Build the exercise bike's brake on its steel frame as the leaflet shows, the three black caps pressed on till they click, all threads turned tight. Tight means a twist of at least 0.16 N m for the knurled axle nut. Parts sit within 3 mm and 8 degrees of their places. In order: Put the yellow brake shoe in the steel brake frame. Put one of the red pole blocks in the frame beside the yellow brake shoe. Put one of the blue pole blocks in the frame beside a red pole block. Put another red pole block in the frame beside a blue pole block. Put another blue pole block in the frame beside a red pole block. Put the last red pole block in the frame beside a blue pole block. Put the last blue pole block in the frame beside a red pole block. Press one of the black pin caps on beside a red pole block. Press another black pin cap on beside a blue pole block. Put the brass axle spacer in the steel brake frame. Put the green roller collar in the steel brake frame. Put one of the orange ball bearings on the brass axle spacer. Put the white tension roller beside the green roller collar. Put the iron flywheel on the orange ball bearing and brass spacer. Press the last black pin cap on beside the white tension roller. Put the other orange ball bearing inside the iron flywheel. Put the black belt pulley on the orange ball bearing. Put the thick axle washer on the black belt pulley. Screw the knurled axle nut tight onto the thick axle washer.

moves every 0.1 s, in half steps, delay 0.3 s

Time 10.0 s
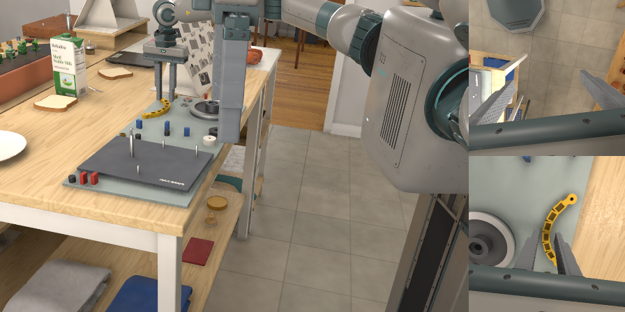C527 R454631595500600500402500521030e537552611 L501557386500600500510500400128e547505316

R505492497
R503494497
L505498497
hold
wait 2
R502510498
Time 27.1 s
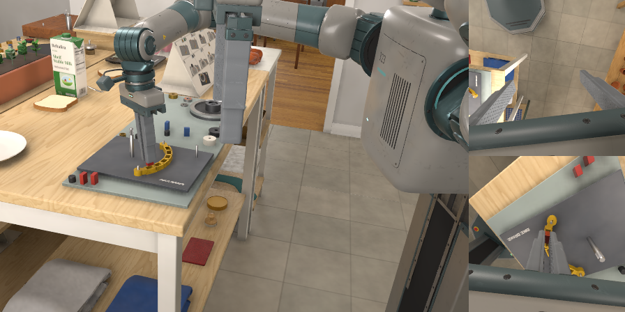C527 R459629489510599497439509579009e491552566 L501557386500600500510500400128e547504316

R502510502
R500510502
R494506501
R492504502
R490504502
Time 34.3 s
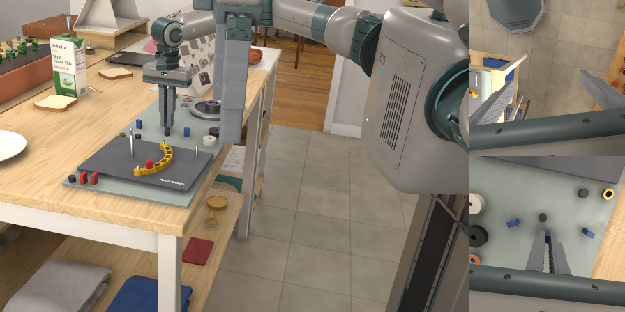C527 R460637559500600500402500522009e530556606 L501557386500600500510500400128e547505316

R507450384503522493500
R508464367503524493500
R508472359501524494500e418482432
R510476359501524494500e416480424
R510478359501524494500
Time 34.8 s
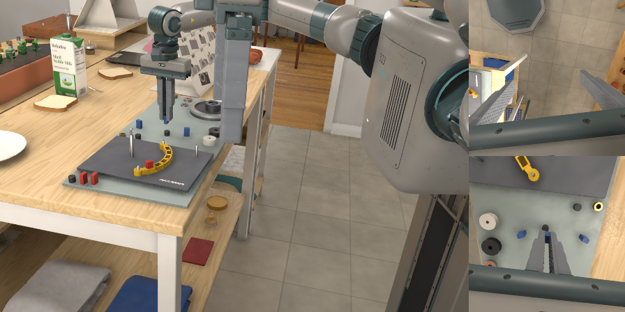C527 R460628548502600501405501530009e524552602 L501557386500600500510500400128e547505316

R510480359501526494500
R510484357501526494500
R510490359499526494500
R510504367499524494500e430500405
R509520381499522494500e440504411
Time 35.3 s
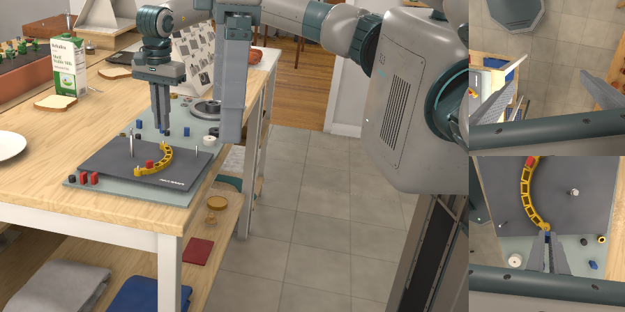C527 R461623520506600502411505546009e507548588 L501557386500600500510500400128e547505316

R506536417e457516436
R504544454
R504534483
R503520497
hold
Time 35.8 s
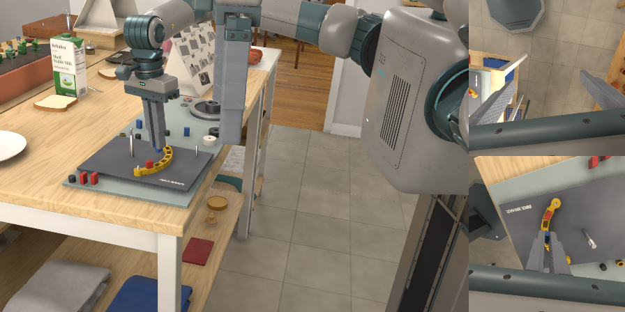C527 R463625495511599500420508559009e494548570 L501557386500600500510500400128e547505316

hold
hold
R502500500
R502504500
R502508500
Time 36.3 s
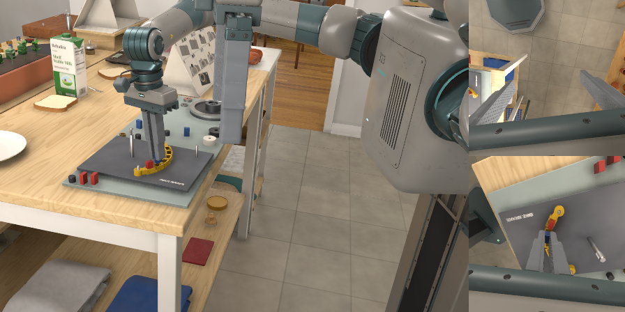C527 R463629493511599500421509560009e493550569 L501557386500600500510500400128e547505316

R500510500
R496508501
R492506500
R489504498
R492506500501502504500
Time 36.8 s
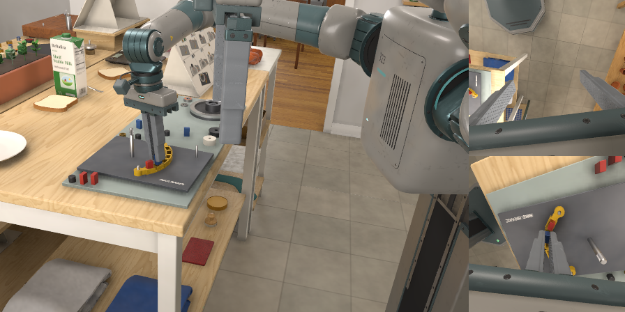C527 R463630493511599500420509560009e493551569 L501557386500600500510500400128e547505316

R496508499499502506500
R498508498499502513500
R502508498499500515500
R504506499500500518500
R504504499500500516500
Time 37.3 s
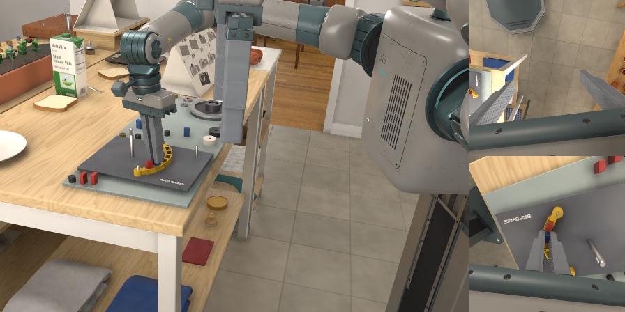C527 R462631493511599500421509560009e493552568 L501557386500600500510500400128e547505316

R504502499499500513500
hold
hold
hold
R504498499500500500510
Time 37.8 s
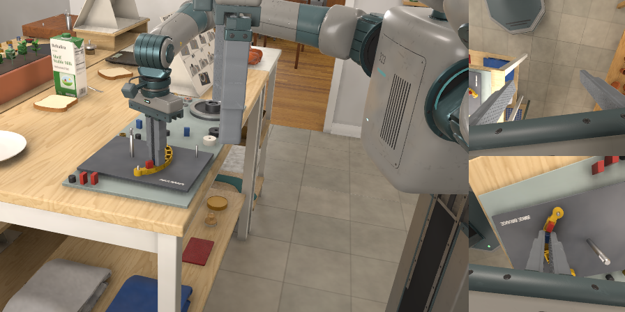C527 R463633493501600500420501560009e494552570 L501557386500600500510500400128e547505316

hold
hold
R502500500
hold
hold
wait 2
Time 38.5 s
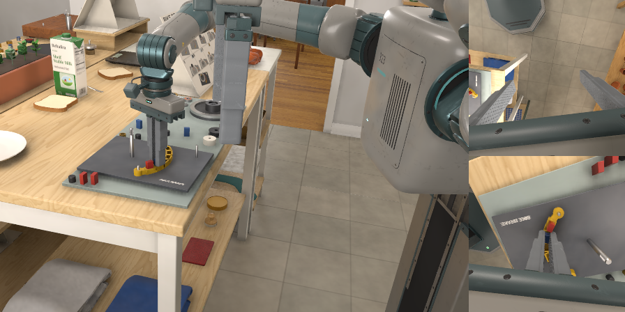C527 R463633493500600500420500560009e494552571 L501557386500600500510500400128e547505316

hold
R500482500500506500500
R496460499500514500500
R477442491500534502500
R454442477500558502500e482468465
R429452466500578500500e471470443
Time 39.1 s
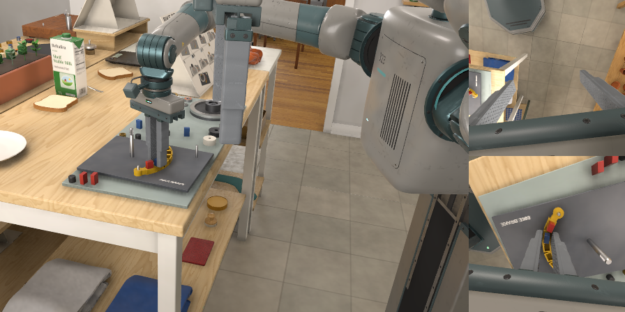C527 R463632493500600500421500561019e494552571 L501557386500600500510500400128e547505316

R413468458500590500500
R406482453500594500500
R403490451500594502500
R404500453500594502500
R406508453500592502500
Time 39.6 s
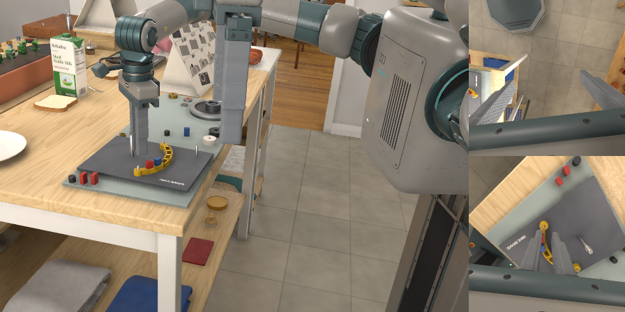C527 R451623487501600500455500589019e491546564 L501557386500600500510500400128e547505316

R418520461500582502500
R439530472500564502500
R464532485500542502500
hold
hold
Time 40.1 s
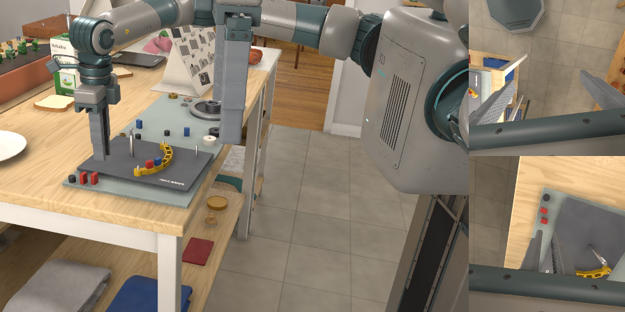C527 R434624479501600500510500599019e484547547 L501557386500600500510500400128e547505316

R500500500
hold
hold
R502510502500500502510
R502522502
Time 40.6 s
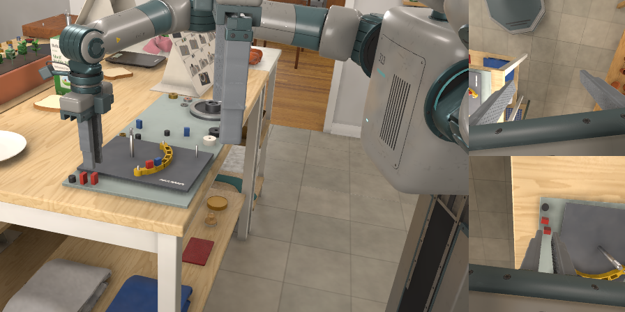C527 R429628477501600500528500596019e482550543 L501557386500600500510500400128e547505316

R503532503
R502536502
R502536502
R500532502
R500522502
hold
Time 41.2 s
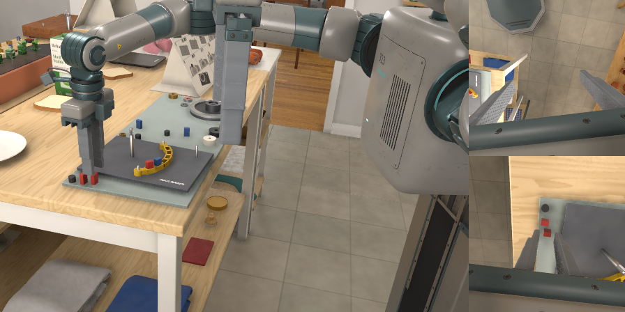C527 R429632477500600501528499596029e482552543 L501557386500600500510500400128e547505316

hold
hold
hold
hold
hold
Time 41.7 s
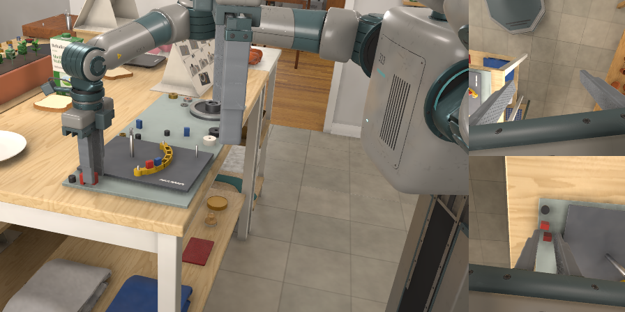C527 R429637477500600501528500596029e482554542 L501557386500600500510500400128e547505316

R503498503
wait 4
R502498502498500500471
hold
hold
hold
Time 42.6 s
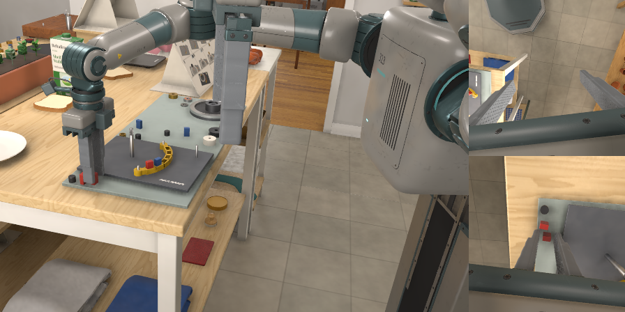C527 R429637477500600501528500596029e482555543 L501557386500600500510500400128e547505316

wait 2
R504496501
R504492501
R512488499
R526486496
R538488494
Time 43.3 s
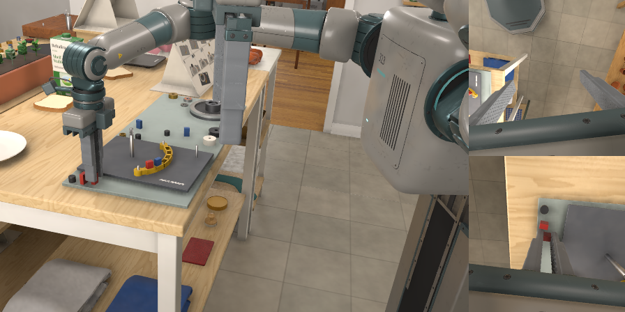C527 R429637477500600500528500596015e482555543 L501557386500600500510500400128e547505316

R543496493
R540502493
R528506496
R516508497
R508506498
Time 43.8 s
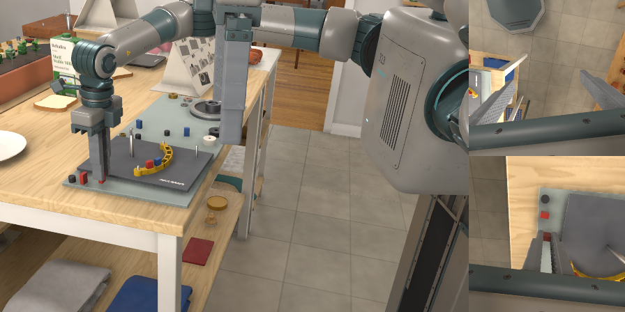C527 R435635476499600500528500596015e483553545 L501557386500600500510500400128e547505316

R504504499
hold
R502500502
hold
hold
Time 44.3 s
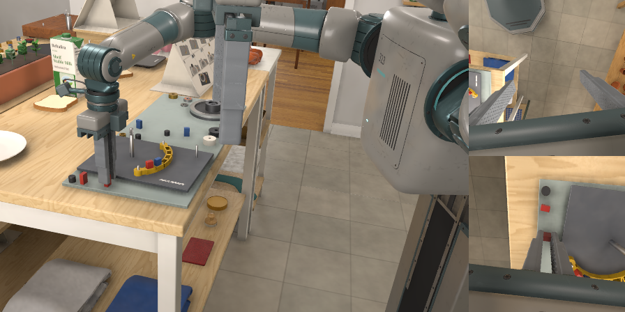C527 R437636475500600500528500596015e483554546 L501557385500600500510500400128e547505316

R502498502500500500510
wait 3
R502490502
R502478502500496500500
R502470502500480500500
R502472502500454500500e499482494
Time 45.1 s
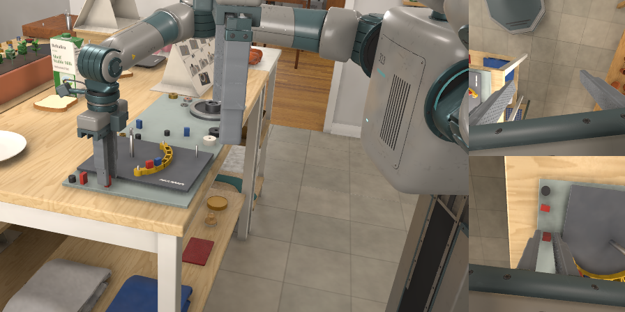C527 R437637476500600500528500596025e483554546 L501557386500600500510500400128e547505316

R502480502500430500500
R502484502500414500500
R502488502500408500500
R502486502500406500500
R502488502500406500500
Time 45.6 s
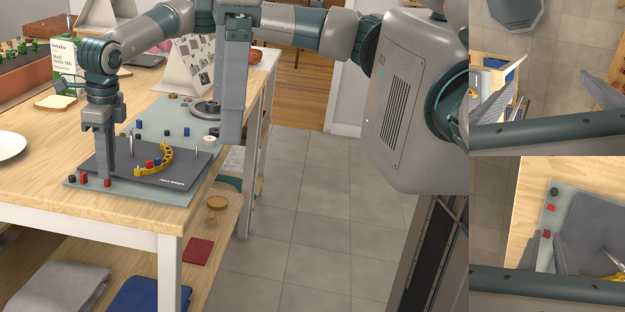C527 R437632476500600500504500600025e483551546 L501557386500600500510500400128e547505316

R502488500500406500500
R502488500500406500500
R502486500500406500500
R502486502500406500500
R502486502500406500500
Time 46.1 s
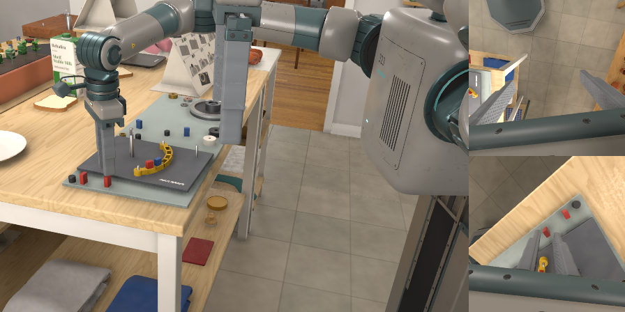C527 R437630476500600500443500582025e484551547 L501557386500600500510500400128e548505316

R502490502500422500500
R502492502500450500500
R502496502
hold
hold
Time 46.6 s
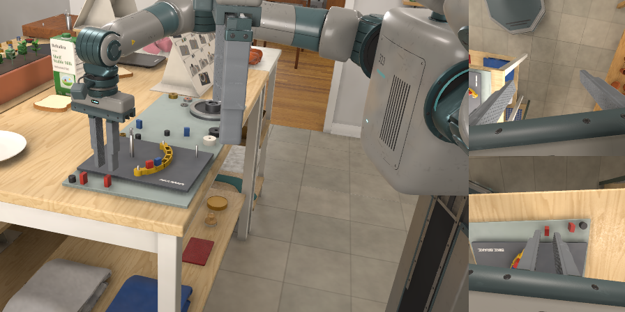C527 R437628475500600500406500535025e484551547 L501557386500600500510500400128e548505316

hold
R502510502498500500497
R502522500
R502534500e496518493
R502538500e496518491
R502536502
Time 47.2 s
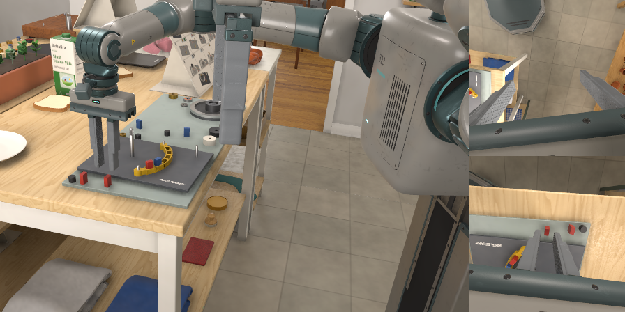C527 R437628476500600500404500529021e484551547 L501557386500600500510500400128e548505316

R502532502
R502522502
hold
hold
hold
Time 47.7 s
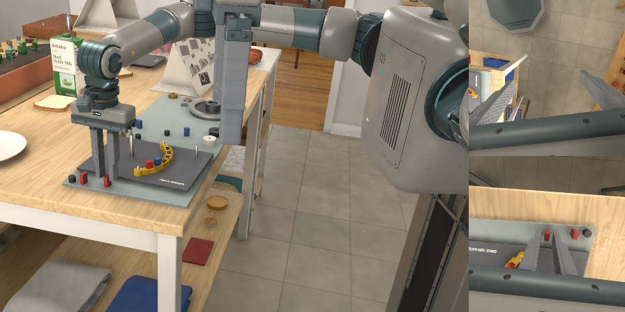C527 R437635475500600500404500529022e483554546 L501557385500600500510500400128e547505316

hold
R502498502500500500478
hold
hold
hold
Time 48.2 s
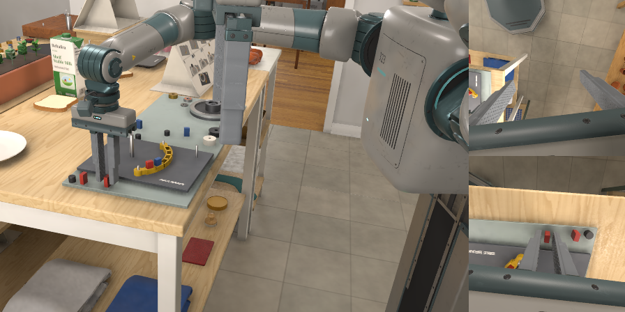C527 R437637475500600500404500529022e483555546 L501557386500600500510500400128e547505316

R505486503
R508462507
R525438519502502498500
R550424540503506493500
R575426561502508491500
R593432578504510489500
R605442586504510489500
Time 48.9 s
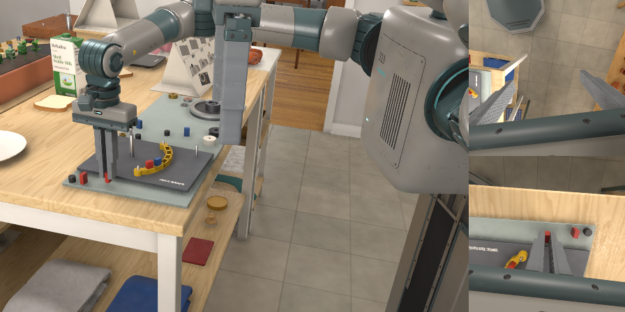C527 R438633476500600500404500529009e484553548 L501557385500600500510500400128e547505316

R609452589503510487500e549472594
R602480582504508489500
R582520566502506489500
R557552545
R532564524501504496500
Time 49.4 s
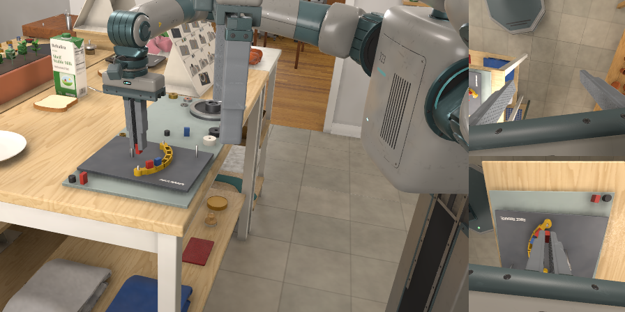C527 R455620490505600501406505535009e491546564 L501557386500600500510500400128e547505316

R515554511502502498500
R507532503
hold
hold
hold
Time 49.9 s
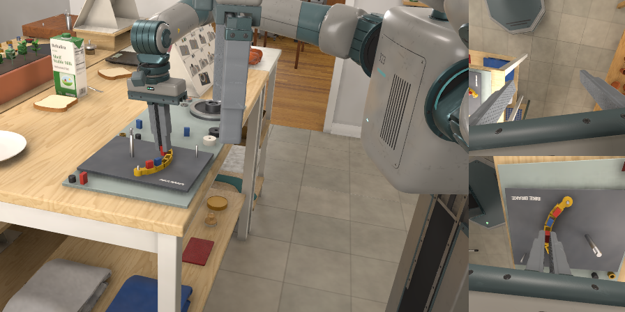C527 R466627499510599502408508538009e496549573 L501557386500600500510500400128e547505316

hold
hold
R502502500
R502506498
R499508496
R495508497
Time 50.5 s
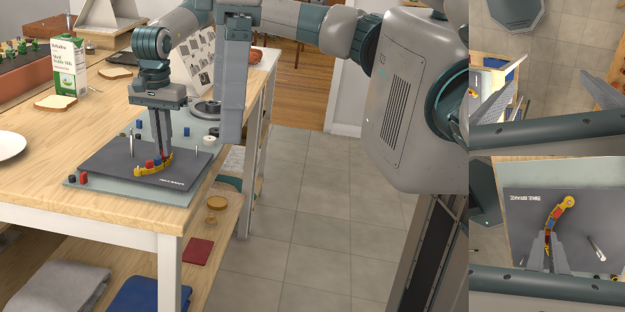C527 R466629499510599503408509538009e496550573 L501557386500600500510500400128e547505316

R493506495
R491504496
R495504497498500502500
R497506497497500507500
R500508498496500511500
